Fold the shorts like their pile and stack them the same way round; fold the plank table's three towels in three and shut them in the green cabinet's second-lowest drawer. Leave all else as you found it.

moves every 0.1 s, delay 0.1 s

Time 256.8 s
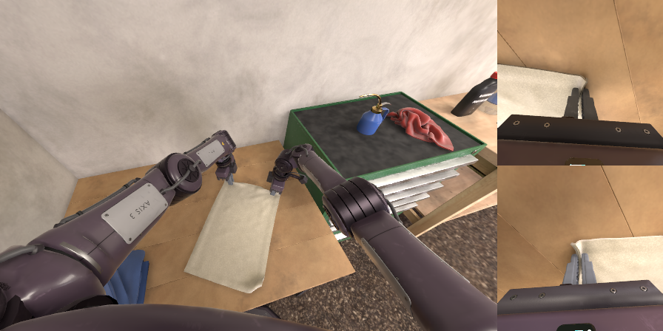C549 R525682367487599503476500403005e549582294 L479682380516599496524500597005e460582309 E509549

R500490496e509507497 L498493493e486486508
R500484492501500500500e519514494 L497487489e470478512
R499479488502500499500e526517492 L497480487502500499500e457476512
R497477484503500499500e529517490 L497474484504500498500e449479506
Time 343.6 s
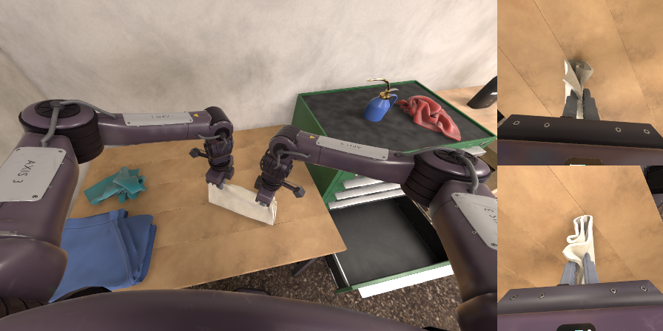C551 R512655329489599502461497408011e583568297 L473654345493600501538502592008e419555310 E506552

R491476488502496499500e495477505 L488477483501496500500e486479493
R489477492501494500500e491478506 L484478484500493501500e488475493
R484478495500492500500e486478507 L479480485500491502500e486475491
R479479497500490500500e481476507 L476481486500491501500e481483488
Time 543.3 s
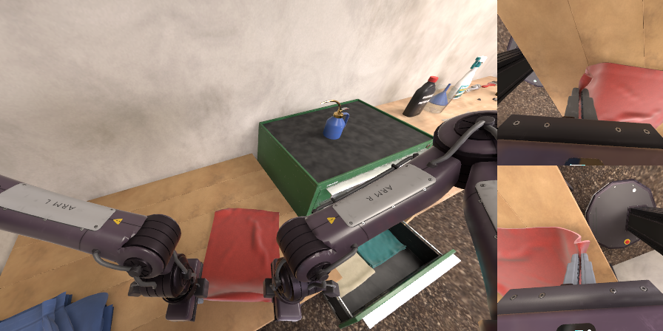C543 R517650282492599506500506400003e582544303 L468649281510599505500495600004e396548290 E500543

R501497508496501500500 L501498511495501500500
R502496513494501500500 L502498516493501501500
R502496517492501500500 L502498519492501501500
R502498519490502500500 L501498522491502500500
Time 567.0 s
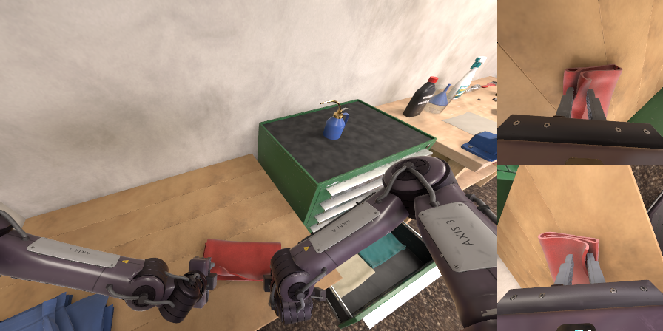C543 R519669303493585552497552415022e576566305 L469669304512585552502448585022e389571281 E500543

R501498494490500500500e517497495 L500499494490500500500e498509494
R500499494490500501500e511494496 L500499494490500501500
R500500494490500501500 L500499493490500501500
R500500493490500500500 L500500493489500501500
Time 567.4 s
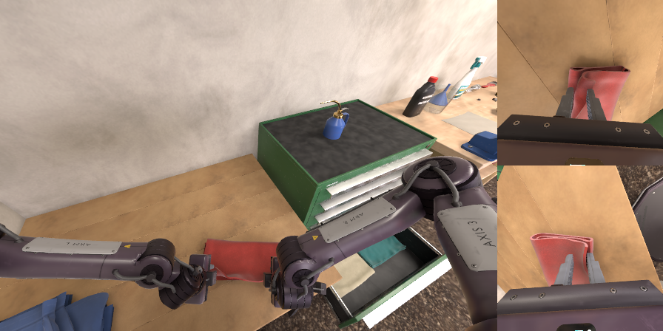C543 R519668301493592539498539408022e582565303 L469668302511592539502461592022e387575278 E500543

R500500492490500500500 L500501493489500501500
R500501492489500501500 L500501492490500501500
R500501493489500501500 L500501491490500500500
R501500492490499500500 L500500491490500500500
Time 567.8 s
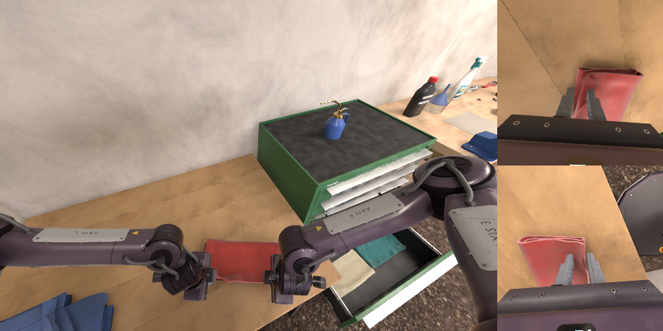C543 R519669298492597523497523403022e586563302 L469669299511597523503476597022e390575280 E500543

R500500489490500500500 L500500490490500501500
R500499487490500500500 L500499488490500501500
R500498485492500500500e502497501 L500497485492500500500
R500496484495500500500e499497501 L500496484495500500500
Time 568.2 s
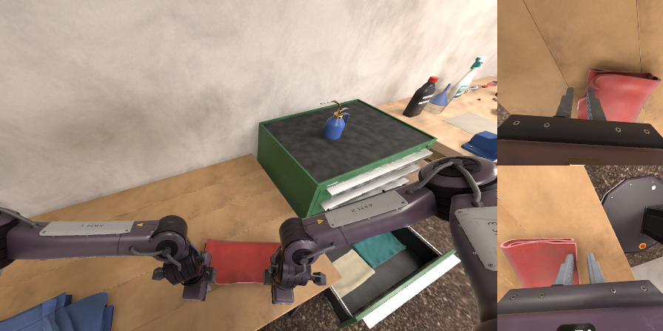C543 R519668293492599508498508400022e587563301 L468668294510599508502491600022e391575282 E500543

R500497489 L500497489497500500500
R500498495499500500500
hold
hold
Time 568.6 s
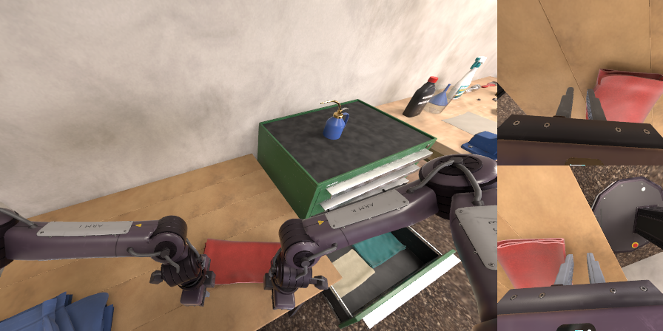C543 R519667290492600505498505400022e587562301 L468668291511599505502495600022e391575282 E500543

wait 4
L501499499
hold
hold
hold
R499493497502500500500 L501493496502500500500
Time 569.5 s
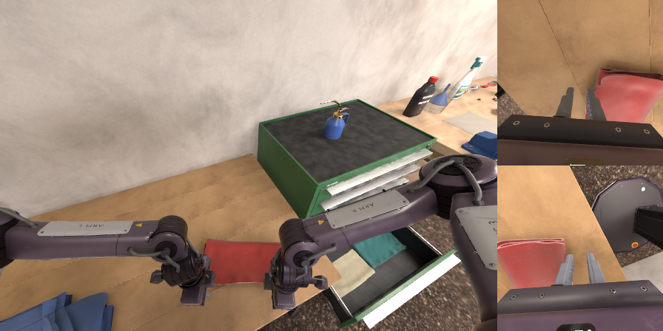C543 R519667290492600505498505400022e587562301 L468667291511599505502495600022e391574282 E500543

R497486495503500500500 L502487494503500501500
R494486501504501500500 L504486500503500501500
R493488509504501500500 L506488508503500500500
R493492517503500500500 L506492516503500500500
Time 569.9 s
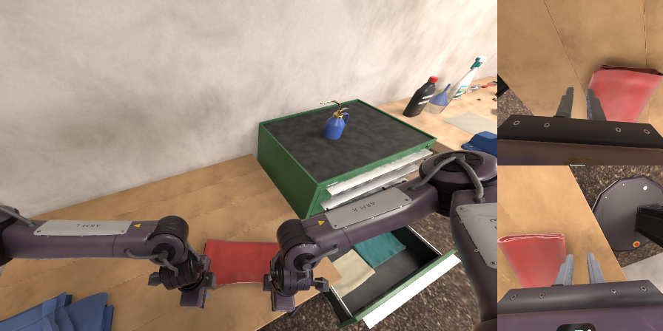C543 R517663289492599509497509400022e586560302 L469663291510599508502492600022e392573283 E500543

R495496521503500500500 L505496521504500500500
R498503519503500500500 L503502519503500500500
R500507514 L502507514502500500500
R501505507501500500500 L501505507
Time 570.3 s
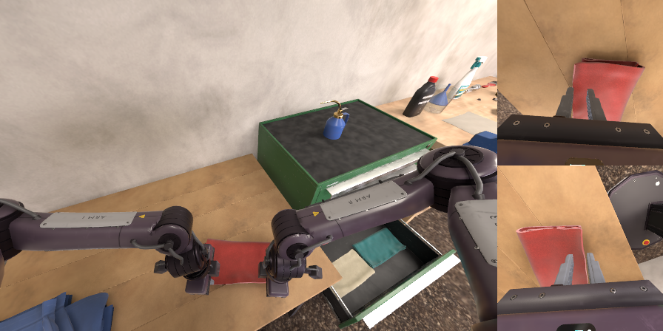C543 R515662297492599513497513401022e584559302 L471662298510599513502487599022e394573285 E500543

L500501501
hold
hold
R500500499501500500528 L500500499500500500532
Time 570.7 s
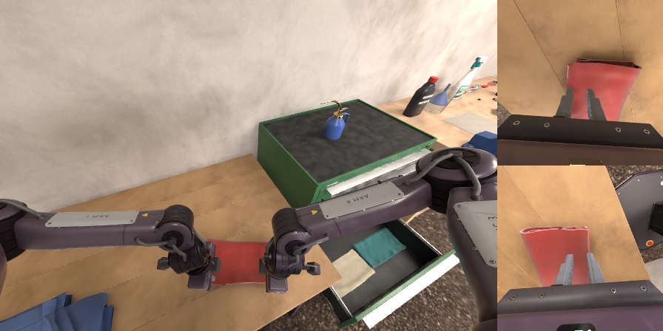C543 R515663299492599514497514401022e584559302 L471663301510599514502486599022e394573285 E500543

hold
hold
hold
hold
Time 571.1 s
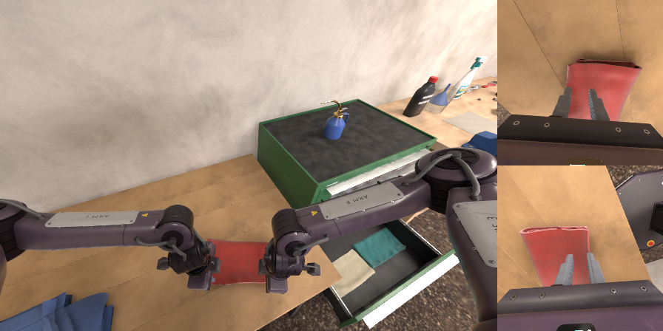C543 R515663299492599515497515401022e584559302 L471663301510599513503486599036e394573285 E500543

hold
hold
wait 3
R501500499 L500500499
R500507500e498501501 L500506499e501500501
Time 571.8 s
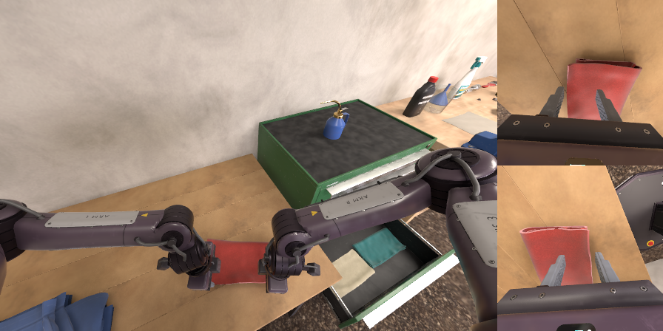C543 R515663299492599515497515401050e584559302 L471663301510599513502486599054e394573285 E500543

R500514501 L500514500e502503501
R500516501 L500516501
R500515501 L499515500
R500509500 L500509500
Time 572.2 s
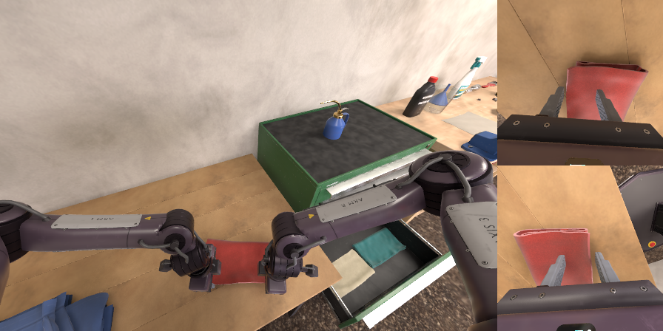C543 R515668300492599515497514401050e583562303 L471668301510599513502486599054e394575285 E500543

hold
hold
hold
L500500499
R500501500
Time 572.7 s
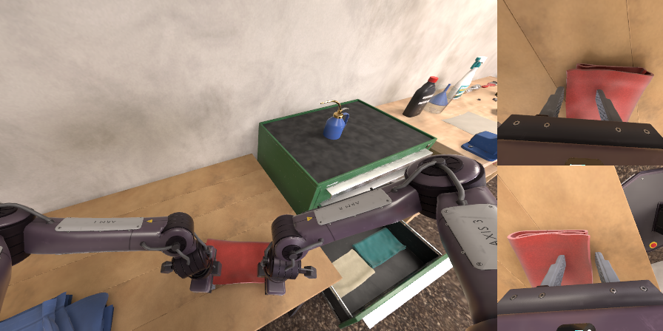C543 R515671300492599515497515401050e583563303 L471671301510599513502486599054e395576285 E500543

L500501499
R500501499 L501502500
hold
R500501499 L500501499
